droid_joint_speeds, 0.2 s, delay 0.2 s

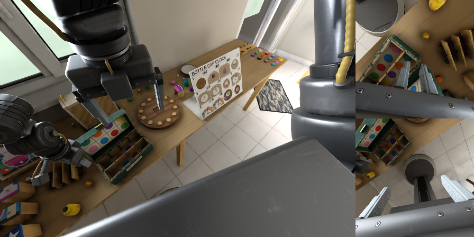R joints 137 3 -85 116 -71 45 -147, 317 5 445, 0 0 -100, 0 -100 0, 110. L joints 106 40 -119 135 -68 -4 148, 384 265 158, 0 0 -100, 55 83 0, 22. Torso joints 735. Base. Head -20 54. Camera 119 -25 661, 55 -20 -81, -34 -94 0

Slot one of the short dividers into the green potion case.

[0.00, 0.01, 0.00, 0.00, 0.00, 0.00, -0.01, 0.00, 0.00, 0.63, -0.10, -0.43, -0.13, 0.02, -0.09, 0.77, 0.000, 0.000, 0.000, 0.00, 0.00, 0.00]
